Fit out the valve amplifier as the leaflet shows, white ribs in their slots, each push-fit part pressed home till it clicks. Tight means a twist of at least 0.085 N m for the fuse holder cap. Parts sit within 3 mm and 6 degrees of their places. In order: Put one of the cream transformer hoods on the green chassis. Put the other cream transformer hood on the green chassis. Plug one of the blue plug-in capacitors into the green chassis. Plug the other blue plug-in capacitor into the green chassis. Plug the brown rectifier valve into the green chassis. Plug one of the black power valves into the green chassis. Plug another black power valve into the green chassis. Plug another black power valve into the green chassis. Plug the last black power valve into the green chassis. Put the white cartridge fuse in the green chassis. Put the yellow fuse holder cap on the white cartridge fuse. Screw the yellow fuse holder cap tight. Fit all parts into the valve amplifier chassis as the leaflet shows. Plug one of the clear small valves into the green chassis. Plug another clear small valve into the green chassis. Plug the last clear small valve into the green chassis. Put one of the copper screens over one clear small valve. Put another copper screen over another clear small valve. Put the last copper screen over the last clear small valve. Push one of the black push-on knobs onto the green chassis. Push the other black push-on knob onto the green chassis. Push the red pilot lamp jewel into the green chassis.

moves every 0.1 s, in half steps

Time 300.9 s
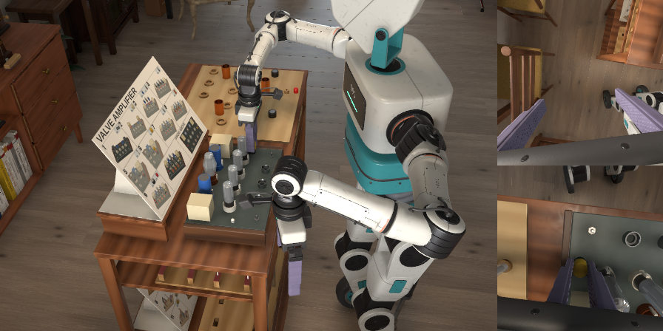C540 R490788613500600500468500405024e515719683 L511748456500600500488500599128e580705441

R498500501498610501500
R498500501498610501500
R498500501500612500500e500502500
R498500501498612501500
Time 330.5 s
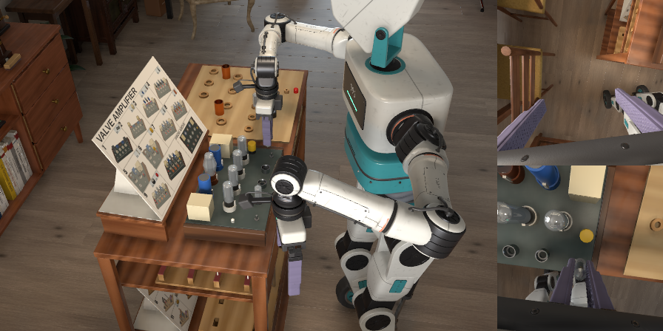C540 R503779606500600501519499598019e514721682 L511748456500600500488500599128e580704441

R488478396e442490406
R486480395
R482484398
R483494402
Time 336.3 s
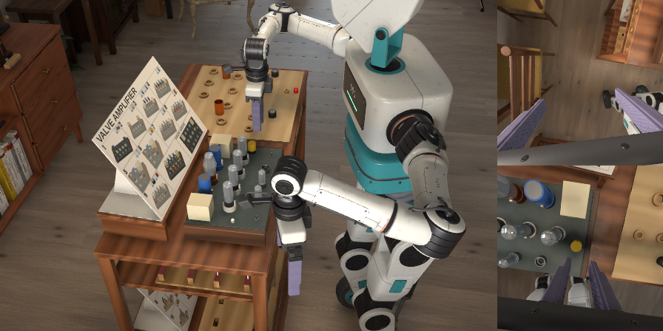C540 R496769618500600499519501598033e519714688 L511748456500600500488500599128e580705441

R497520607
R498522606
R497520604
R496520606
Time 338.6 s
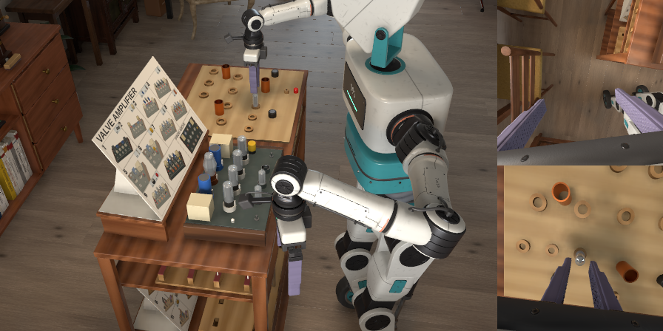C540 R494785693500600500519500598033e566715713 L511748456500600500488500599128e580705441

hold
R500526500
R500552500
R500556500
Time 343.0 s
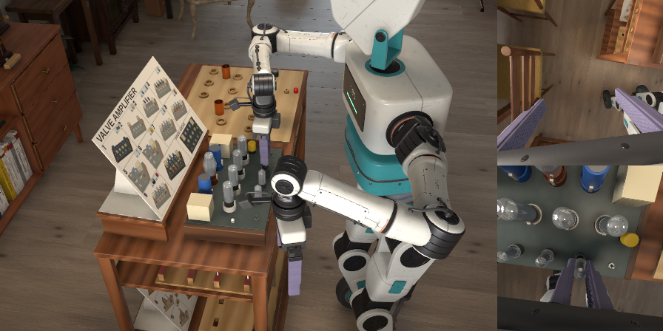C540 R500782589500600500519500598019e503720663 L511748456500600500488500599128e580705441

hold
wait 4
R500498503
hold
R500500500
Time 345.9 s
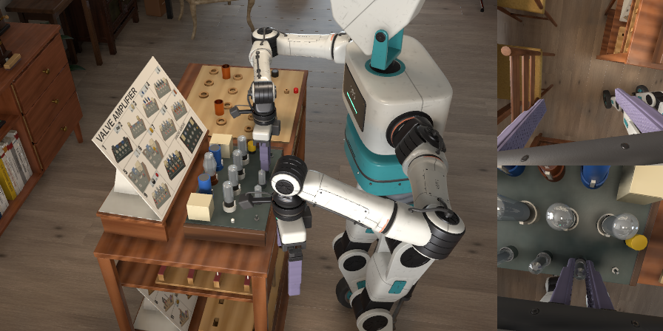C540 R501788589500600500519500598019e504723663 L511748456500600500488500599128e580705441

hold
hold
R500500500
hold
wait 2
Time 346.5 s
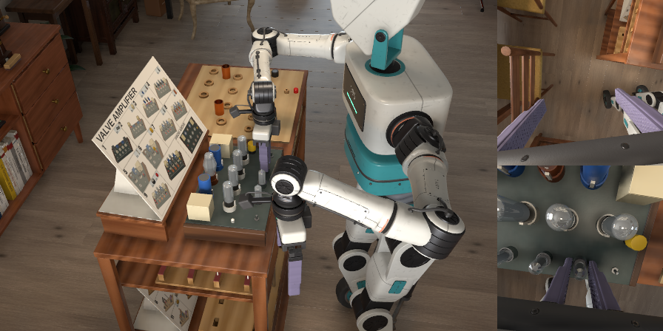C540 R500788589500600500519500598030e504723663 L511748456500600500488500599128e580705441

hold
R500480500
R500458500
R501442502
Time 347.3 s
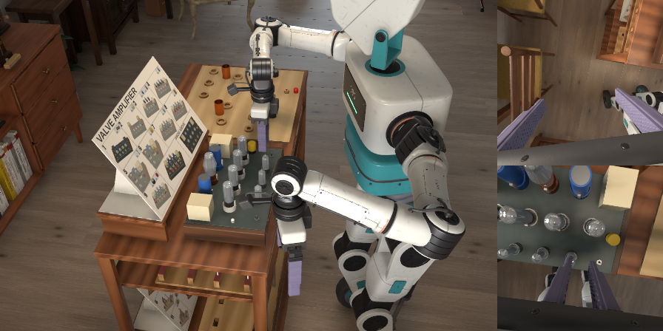C540 R499772596500600500519500598030e505716668 L511748456500600500488500599128e580705441

R485506594e546502583
R483516602e556502590
R481518601
R478518601
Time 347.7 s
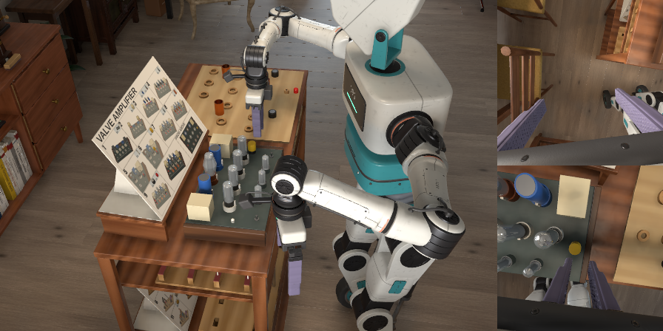C540 R495775618500600499519500598030e517717687 L511748456500600500488500599128e580705441

R472518600
R467520599
R463518597501500502516
R459518595
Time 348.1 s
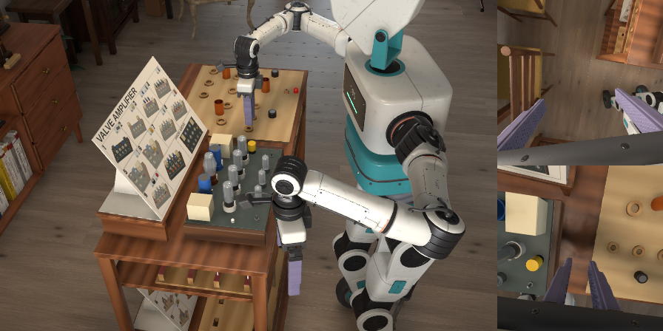C540 R488779639500600499519501598030e530719699 L511748456500600500488500599128e580705441

R455516593
R452516592
R449516592
R445516589
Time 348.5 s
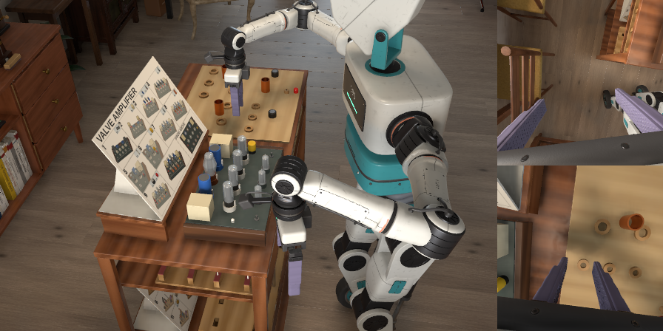C540 R477783659500600499519501598046e538720704 L511748456500600500488500599128e580705441

R444516588e501496502
R446516587
R446514584
R451514573
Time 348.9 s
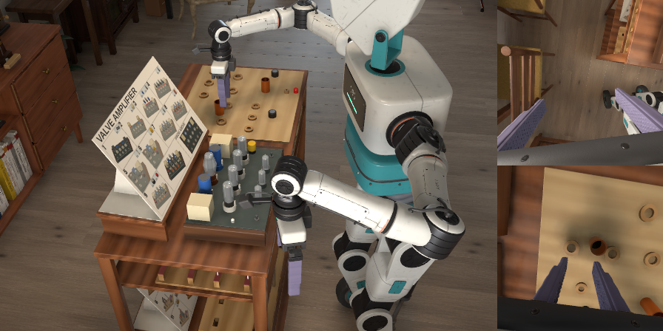C540 R467786676500600499519501598046e537720703 L511748456500600500488500599128e580705441

R460512557
R473514538
R485516520
R494510509
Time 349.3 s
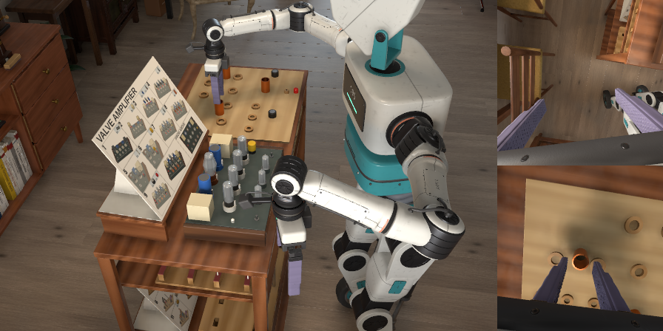C540 R461790685500600499518501598046e534721701 L511748456500600500488500599128e580705441

hold
R500500500
hold
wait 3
R499500498
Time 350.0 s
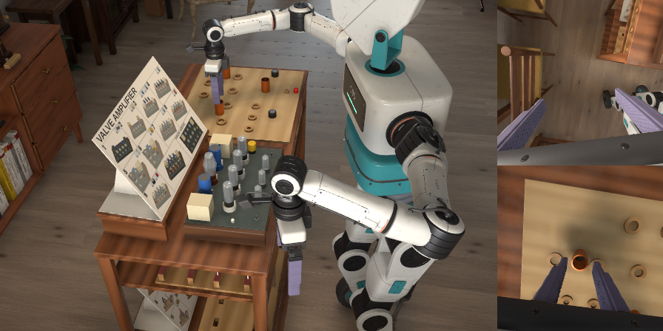C540 R461790686500600500519500598046e534721702 L511748456500600500488500599128e580705441

hold
hold
hold
R500520500
R500540500
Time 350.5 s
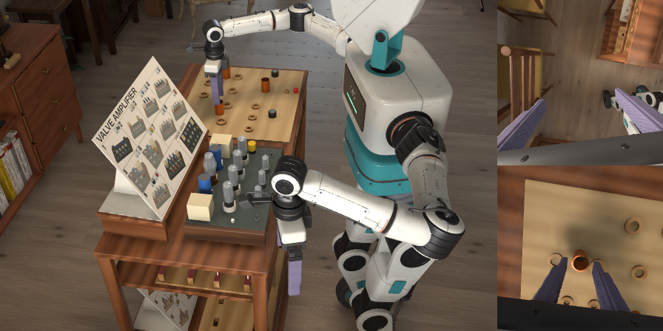C540 R461791685500600500519500598046e534722701 L511748456500600500488500599128e580705441

R500546500
R500538500
R500530500
R500522500
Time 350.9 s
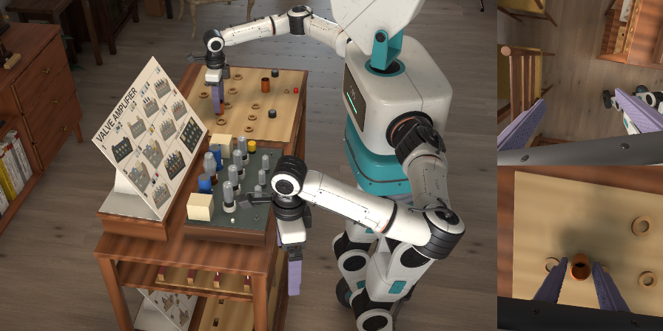C540 R461800685500600500519500598046e534724701 L511748456500600500488500599128e580705441

R500512500
hold
hold
R499500498500500500460
R500500500500500500460
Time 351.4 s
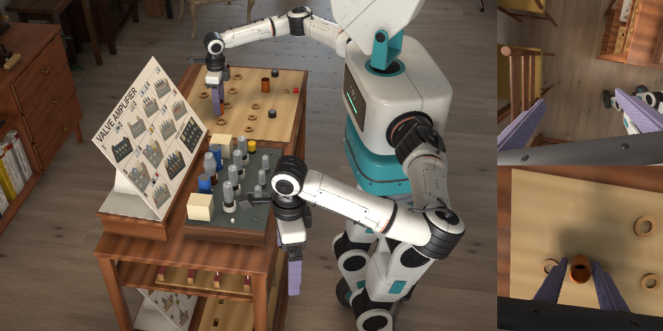C540 R461801685500600500519500598046e534725701 L511748456500600500488500599128e580705441

R500500500500500500460
R500500500500500500464
hold
hold
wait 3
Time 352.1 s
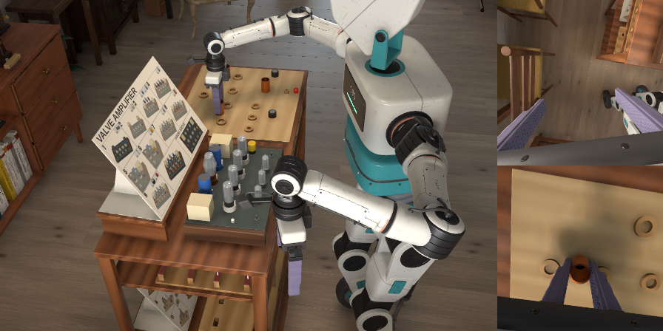C540 R461801685500600500519500598032e534725701 L511748456500600500488500599128e580705441

R502478496
R506458488
R520442469e509476509
R534438447
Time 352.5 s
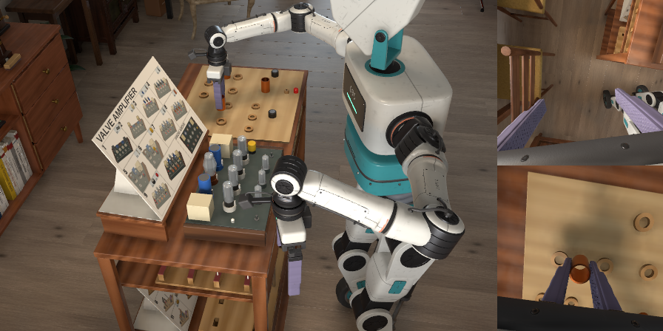C540 R463792680499600500519500598032e535722702 L511748456500600500488500599128e580705441

R543446429
R549458417
R553470412
R554474409
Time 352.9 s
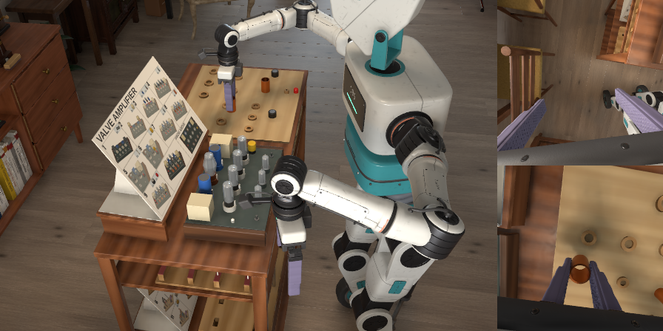C540 R474783663499600501519500598032e537720703 L511748456500600500488500599128e580705441

R554476406
R555478408
R552478407e474494484
R548478405e464492476
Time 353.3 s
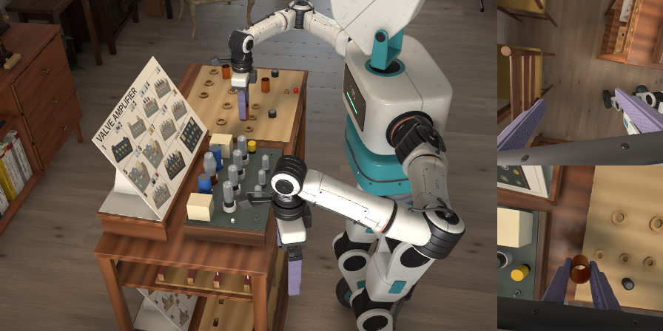C540 R484779645499600500519500598032e534719701 L511748456500600500488500599128e580705441

R546478402e453488467
R543476401e447492456
R539474402e440494449
R532474399e437490434
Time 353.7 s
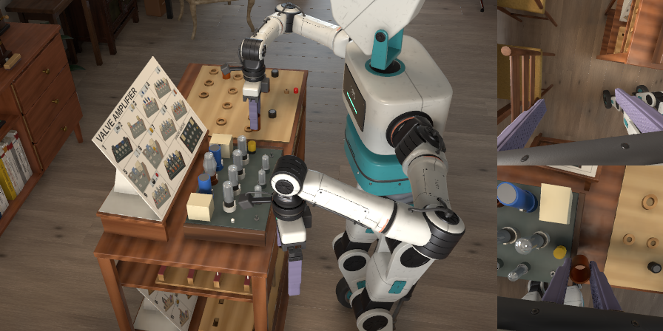C540 R494774624499600501519500598032e522717692 L511748456500600500488500599128e580705441

R527474398e436488425
R521472397e439486420
R513472396e444482412
R506472396e450478403
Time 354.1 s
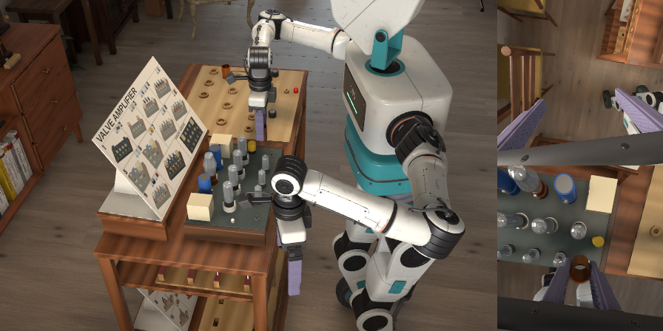C540 R498767598500600501519499598032e508714674 L511748456500600500488500599128e580705441

R500472395e457478400
R493472395e466478399
R488474396e476476402
R488478396
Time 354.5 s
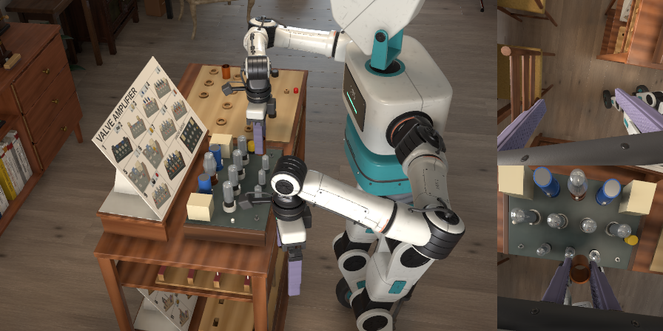C540 R497761576500600501519499598032e501708652 L511748456500600500488500599128e580705441

R487490397
R487506404
R489528425
R492542450
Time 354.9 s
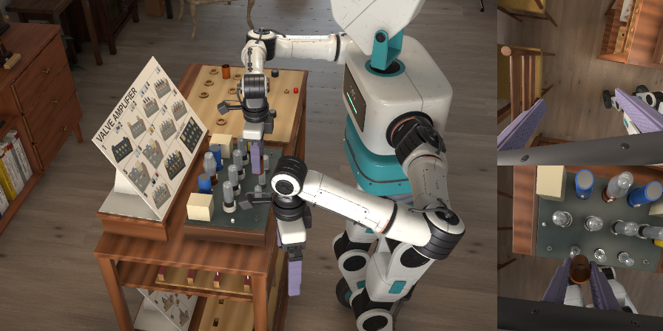C540 R495764557500600501519499598032e499708632 L511748456500600500488500599128e580705441

R494542475
R499532491
R499518498
hold
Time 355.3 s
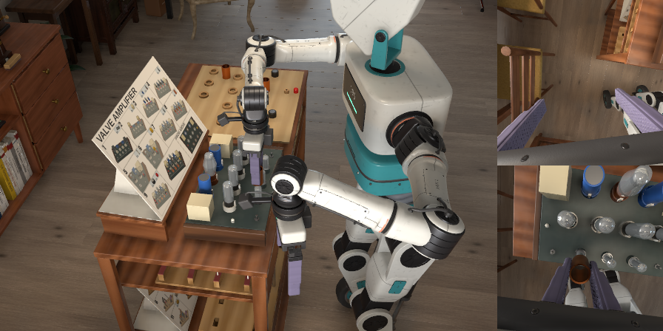C540 R494770555500600500519500598032e499711629 L511748456500600500488500599128e580705441

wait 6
R501500502
hold
hold
hold
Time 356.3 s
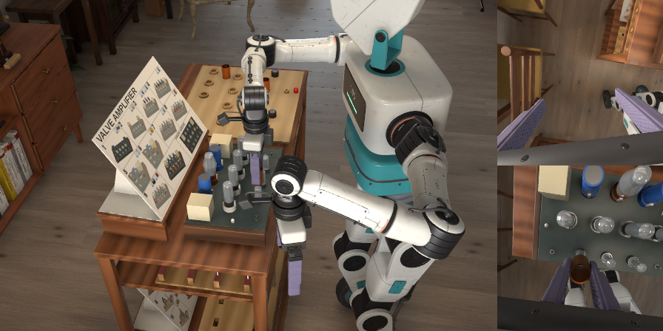C540 R494770555500600500519500598032e499712629 L511748456500600500488500599128e580705441

R500506500
R500516500
R500530500
R500538500
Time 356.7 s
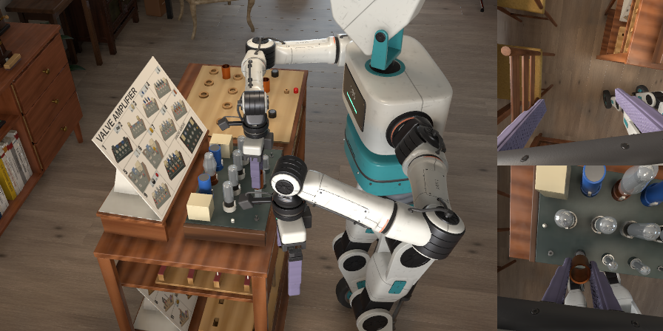C540 R494774555500600500519500598032e499714630 L511748456500600500488500599128e580705441

R500542500
R500540500
R500534500
R500528500
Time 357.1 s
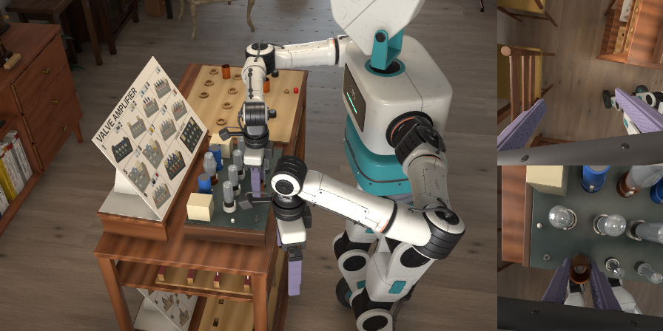C540 R494783555500600500519500598032e499718630 L511748456500600500488500599128e580705441

R500522500
R500518500e500502500
hold
hold
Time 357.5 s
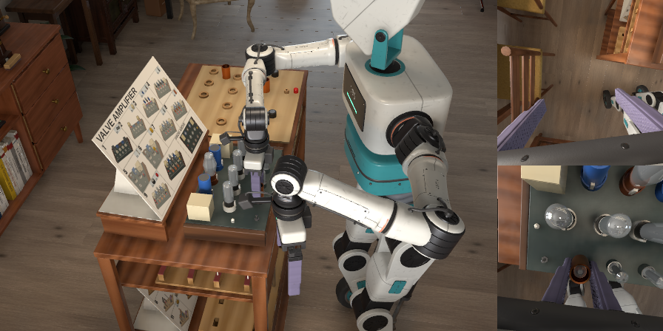C540 R494786555500600500519500598032e499719630 L511748456500600500488500599128e580705441

hold
R500506500
R500514500
R500516500
R500512500
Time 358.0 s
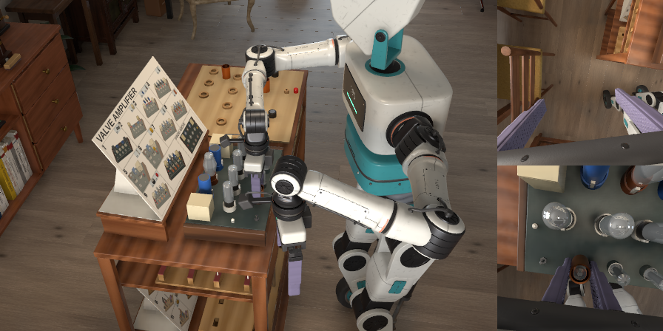C540 R494788555500600500519500598032e499721630 L511748456500600500488500599128e580705441

R500514500
R500520500
R500528500
R500534500
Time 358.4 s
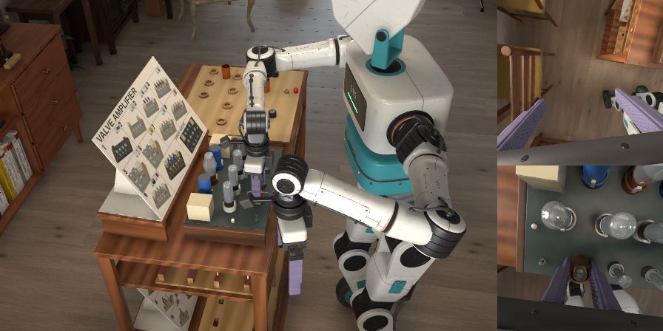C540 R494789555499600500519500598032e499721630 L511748457500600500488500599128e580705441

hold
R500534500500500497500
hold
hold
R500520500
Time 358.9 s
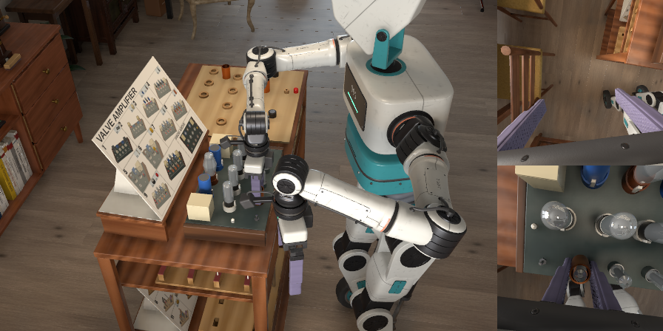C540 R494789555499600500519500598032e499721630 L511748457500600500488500599128e580705441

R500508500
R500502500
R500496500
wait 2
R500498500499500498511
